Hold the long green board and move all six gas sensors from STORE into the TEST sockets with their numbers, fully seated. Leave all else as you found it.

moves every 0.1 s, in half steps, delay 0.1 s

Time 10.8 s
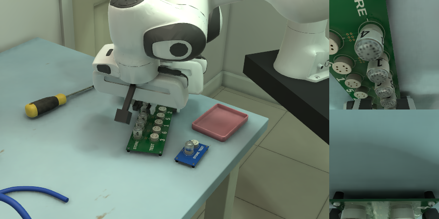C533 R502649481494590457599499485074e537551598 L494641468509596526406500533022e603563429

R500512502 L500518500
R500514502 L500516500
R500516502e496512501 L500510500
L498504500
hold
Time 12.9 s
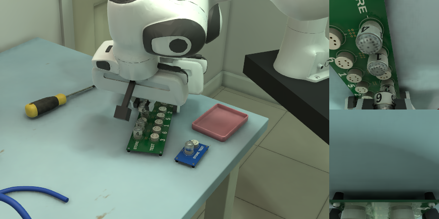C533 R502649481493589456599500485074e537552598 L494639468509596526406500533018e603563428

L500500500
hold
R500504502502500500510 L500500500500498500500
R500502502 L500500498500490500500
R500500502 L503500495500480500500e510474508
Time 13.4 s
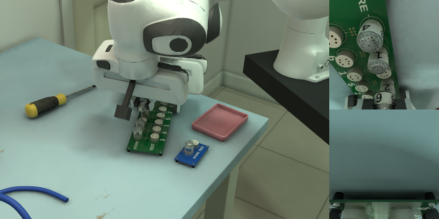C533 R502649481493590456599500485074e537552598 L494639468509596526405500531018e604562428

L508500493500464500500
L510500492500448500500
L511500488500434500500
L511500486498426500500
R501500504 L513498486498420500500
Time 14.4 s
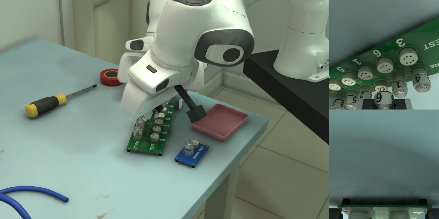C533 R502649486493590457599500485080e539550601 L500639460477596516447502415017e617541440

R503500507 L506506493498460500500
L504512499500476500500
L502516498500490500500
R500500500 L500518498
hold
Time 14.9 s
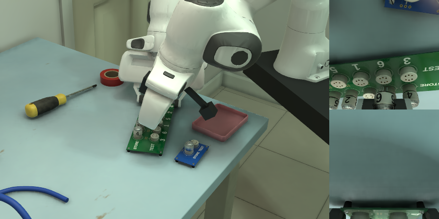C533 R503649487493590457599500485074e539550602 L501642459474596511466502406017e618542443

hold
L500498500
hold
hold
L500500500500498500500
hold
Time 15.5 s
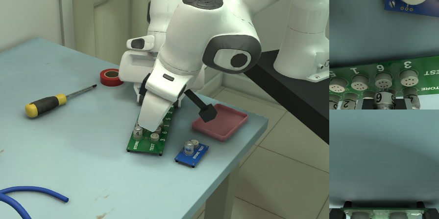C533 R503649487493590457599500485074e539550602 L501642459474596511466502406017e618542443

hold
L500504500
L502506502
L502508502
L500508500
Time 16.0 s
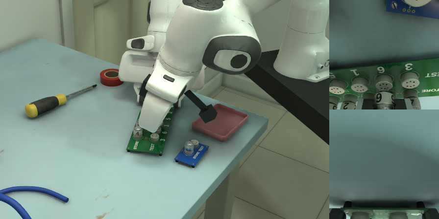C533 R503649487493590457599500485074e539550602 L501643459474596511467502406017e618543444

L500508498
L502512500
L502516500498500498500
L504520501
L504526499
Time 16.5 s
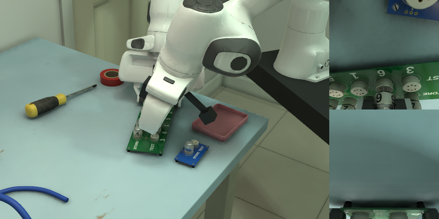C533 R503649487493590457599500485074e539550602 L501644459474596510467501406018e618543444

L506530499
L506530499500502498500
hold
L504518501
L504514501
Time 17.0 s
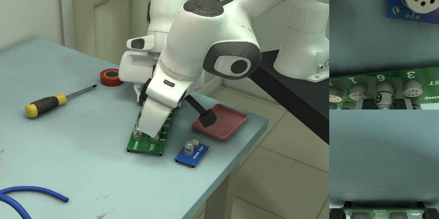C533 R503649487493590457599500485074e539550602 L501645459474596511466502406018e617544444

L502510500
L502506500
L502504500
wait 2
R500500500500500500510 L502504500498500498510
L502504500498500498505
hold
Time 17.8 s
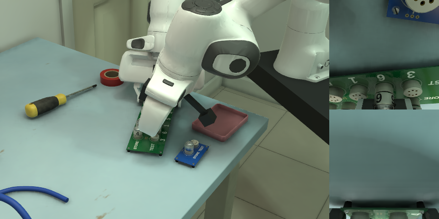C533 R503649487493590457599500485074e539550602 L501645459475596510467501406018e617544444

hold
hold
hold
hold
hold
L500494500
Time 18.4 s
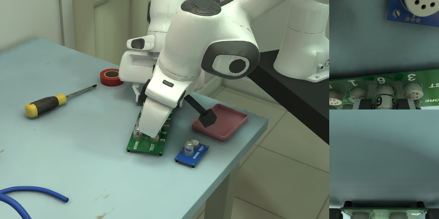C533 R503649487493590457599500485080e539550602 L501646459475596510466501406023e617544444

L500488500
R499500494 L498480500500504500500
R496500481 L496476499500512500500
R495500464 L489478494500530500500
R494500452 L483488492500552500500
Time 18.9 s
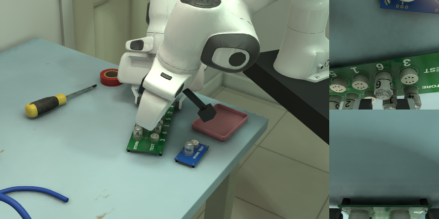C533 R502649484493590457599500485080e539550600 L501641459476596512459501409023e618542443

R492500451e482518468 L476498487500568500500e474514460
R492500459 L473500484500580500500e468524456
R495500476500500500482 L473500484502582500500e466530456
R501500488500500500500 L475500482502576500500
L482504490502560500500
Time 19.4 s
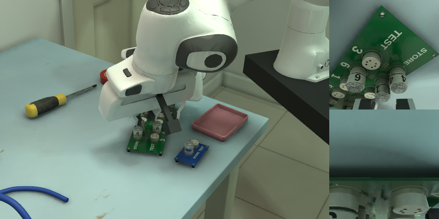C533 R501649474493590457599500485080e535554593 L494640455489596524410500457023e611547432

R500500500 L489506494502536500500
L495506495502518500500
hold
hold
hold
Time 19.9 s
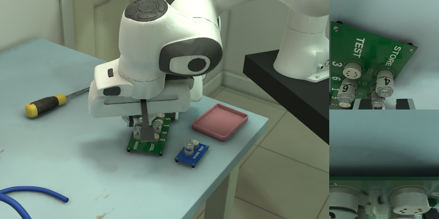C533 R501649474493590457599500485074e535554592 L492641454495596527402500482023e606553427

hold
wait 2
R500502500 L498504500
R500504500 L498510500
R500506500 L500516498
R500508502 L500516498
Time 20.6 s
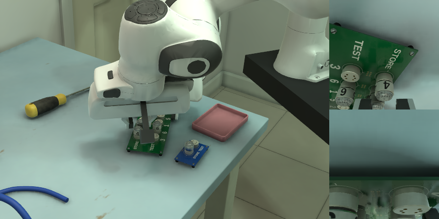C533 R501649474493590457599500485074e535554592 L492642454495596527402500481023e606553427

R500510502 L500514500
R500512502 L500512500
L500506500
hold
L500500500500500500477
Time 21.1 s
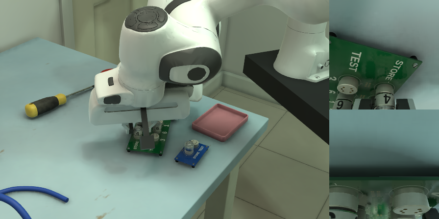C533 R501649474493590457599500485074e535554592 L492645454495596527402500481023e606555427

hold
hold
L498500502
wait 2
R500514502
R502518502 L500498502
R502522502 L498496502
R502524502 L498492502
L498486502
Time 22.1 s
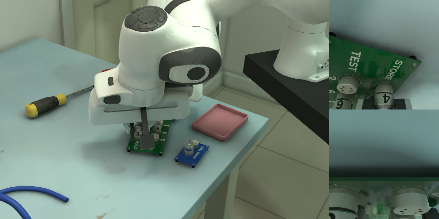C533 R501649474493590456599500485074e535554592 L492645454495596527402501481017e605555427

L498476502
R502520502 L500468502
R500512502 L500470502
R500506502 L502488498
R500504502 L500496498
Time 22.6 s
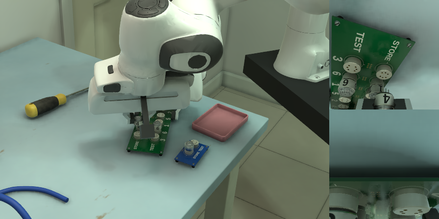C533 R501649474493590456599500485074e535554592 L492639454495596527402500481017e607552427

hold
L500502500
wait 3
R500504500502500500510
hold
hold
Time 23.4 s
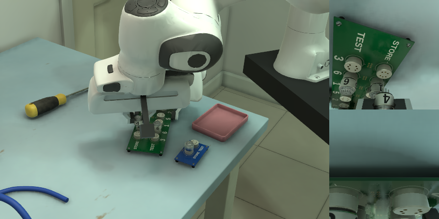C533 R501649474493590456599500485074e535553592 L491639454495596527402500481017e607552427

hold
hold
R500502500500500500500
R501498506 L503500507
R503498515 L504500519
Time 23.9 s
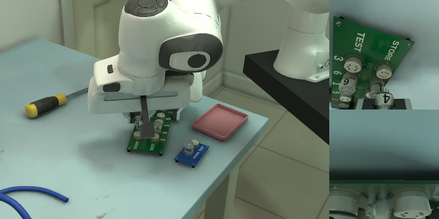C533 R501650474493590457599500485080e535554592 L491639454495596527402500481017e607552427

R505496526 L506498538
R505498534 L508500551498500498500
R505500536 L508504549
R504500529 L506510540500502498500
R503500517500500500482e506500518 L503512523
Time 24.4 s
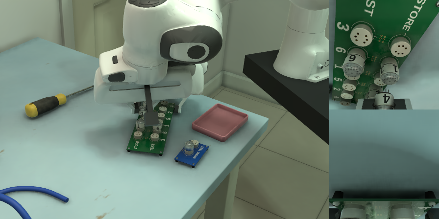C533 R502649483493590457599500485080e538550598 L494640466497596527402502481017e607554431

R501500506 L502516511
L501514504
R500500500
hold
hold
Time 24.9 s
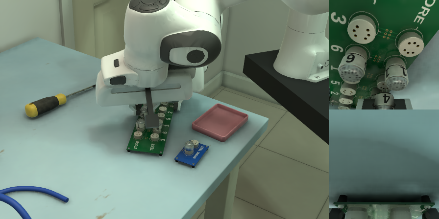C533 R502649483493590457599500485074e538551599 L494642468497596527402502482017e607555432

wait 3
L500502500500498500500
L500506500
L500508500
L500508500
L500508500
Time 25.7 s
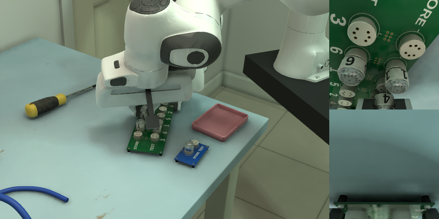C533 R502649483493590457599500485074e538551599 L494643468497596527402502481017e607556432

L502512500
L502516498
L504518499
L504524499500500500500
L504530499
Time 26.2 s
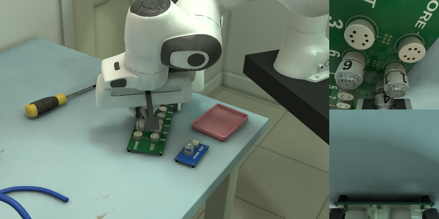C533 R502649483493590457599500485074e538551599 L494644468496596527402501481017e607556432

L506530499
hold
L504520501
L502514500
L502508500
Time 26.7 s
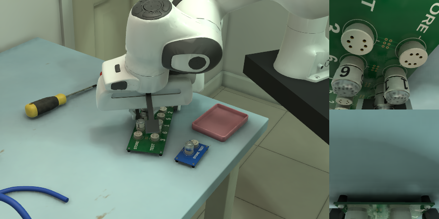C533 R502649483493590457599500485074e538551599 L494645468496596527402501481017e606556432

L500504500
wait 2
R500500500500500498510 L500504500500500500510
L500504500500500500505
R500502500500500500500
hold
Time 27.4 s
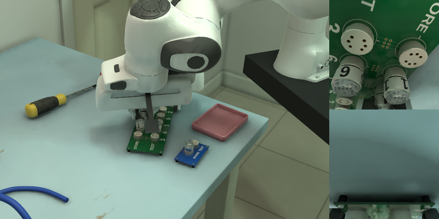C533 R502649483494590457599500485074e538551600 L494645468496596527402501481017e606556431

hold
hold
R499498496 L500494500
R498500489 L500488500
R499500485 L500480498500502500500
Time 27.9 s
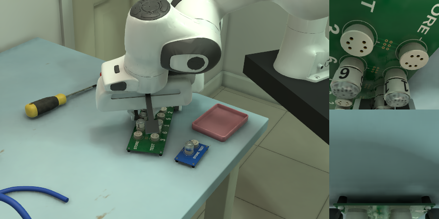C533 R502649483493590457599500485080e538551599 L494645468496596527402501481022e606556432

R497500483 L500478498498508500500
R497500487500500500482 L499480496494520499500
L500488492490538500500e495518503
L499496485485556501500
L499500485483570503500
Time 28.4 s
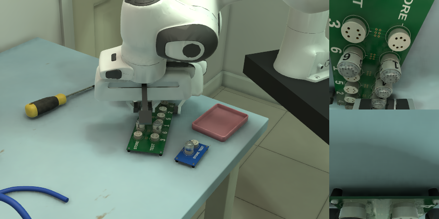C533 R501649480494590457599500485074e537552597 L494640466502598522400501504022e606558431

L497502483483576504500
L497502483484576509500
L497500485485570511500
L497500485488562510500
L498502489490548508500
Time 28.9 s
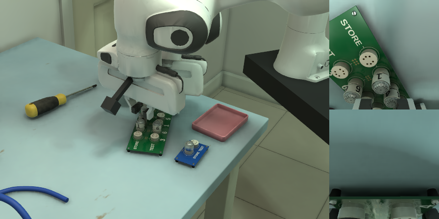C533 R501649480494590457599500485074e537552597 L493641462503600504427500568022e605561431

L497502493495528505500
L498502500499512504500
L500504498500504502500
hold
hold
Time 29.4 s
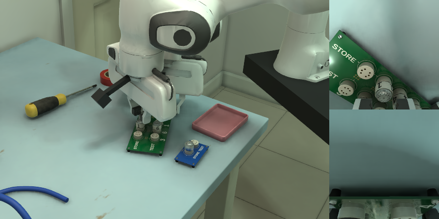C533 R501649480494590457599500485074e537552597 L493641460500600500442500581022e605559431

hold
R500502500 L500504500
R500504500 L498510500500498500500
R500508500 L500518500
R502510500 L500520500
R502514500 L500514500
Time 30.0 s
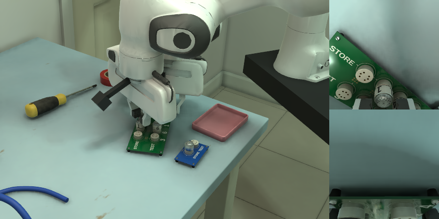C533 R501649480494590457599500485074e537552597 L493643460500600500441500581022e605560431

L500508500
R502516500 L500504500
L500504500
L500502500500500500478
hold
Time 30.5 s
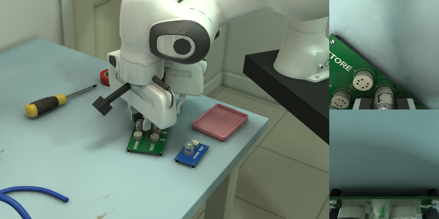C533 R501649480494590457599500485074e537552597 L493646460500600500441500581022e605561432

L498500500
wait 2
R502522500 L498498500
R502526500 L498496502
R502528500 L496492501
L496486501
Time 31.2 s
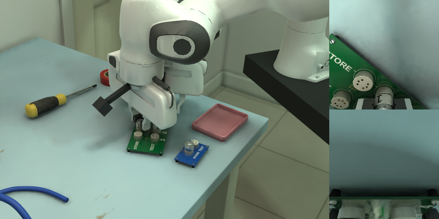C533 R501649480494590456599500485074e537552597 L493646460500600500441500581017e605561432

L498476502
R502524500 L498466500
R500500500500500500500 L500500500500500500500
hold
hold
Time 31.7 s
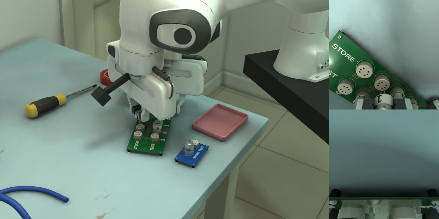C533 R502649480493590456599500485074e537552597 L492641461499600500441499581017e605559431

hold
hold
L500502500
L500494500
L500486500
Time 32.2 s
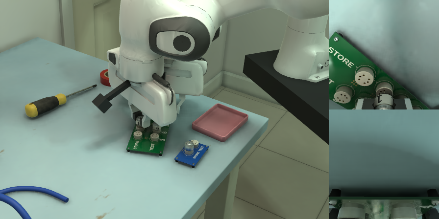C533 R501649480493590456599500485074e537552597 L493644460500600500441500581017e605560431

L500478500
L500480500
L500490500
hold
hold
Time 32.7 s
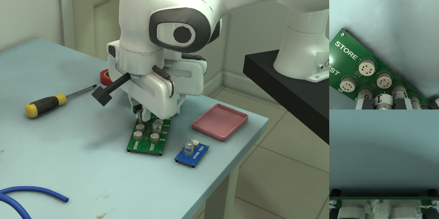C533 R501649480493590456599500485074e537552597 L493640460500600500441500581017e605559431

R500500500500500500510 L502500500500492500500
L503500503500478500500
L507498506500462500500
L511498506500448502500
L515498507498436502500
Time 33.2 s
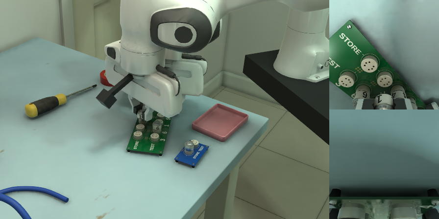C533 R501649480493590456599500485080e537552597 L494640461500600500424500565017e607556433

L518500510498428500500
R501500506 L518500510498422500500
R503500515 L518500510498418502500e515486526
R503500525 L518500510498420500500e516488528
R502500529 L518498512498424500500
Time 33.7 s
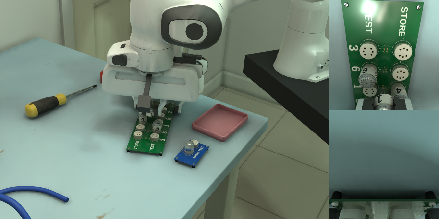C533 R502649482493589456599500485080e538551599 L499640464500600499400500496017e611552438

R503500523 L515498507498432500500
R504500517500500500482 L513502507498442500500
L509508504498460500500
L505512503500476500500
L503516503500488500500
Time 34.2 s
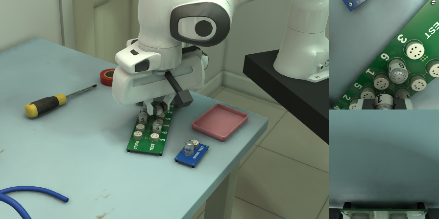C533 R503649487493589456599500485080e539549601 L502640466501600498416500446017e613551441

L502516500
R500500502
L500504498
R500500500
hold
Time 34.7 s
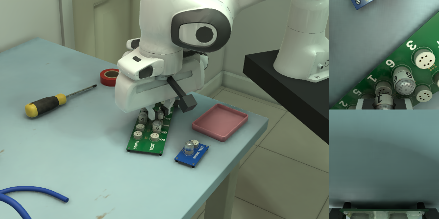C533 R503649487493590456599500485074e539550602 L503643466501600498419500442017e612552442

L500500500500498500500
hold
hold
L500502502500498500500
L500506502500496500500
L500508500
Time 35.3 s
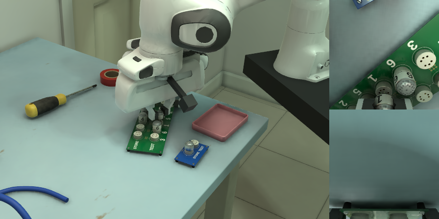C533 R503649487493590456599500485074e539549601 L503644466501600498420500440017e612552442

L500508500
L502510500
L502514498
L502516498
L504520499
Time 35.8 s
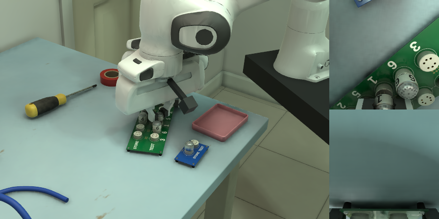C533 R503649487493590456599500485074e539549601 L503645466501600498420500440017e612552442

L504528499
L504532499
L507530497
hold
L504520499
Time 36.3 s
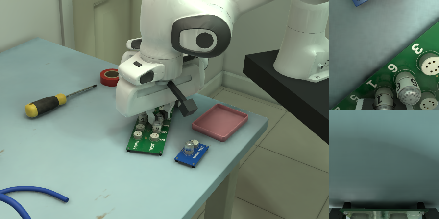C533 R503649487493590456599500485074e539549601 L503646466500600499420499440017e612553442

L502514498
L502510498
L502506498
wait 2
R500500500500500500510 L500506500500500498510
L500506500500500498505
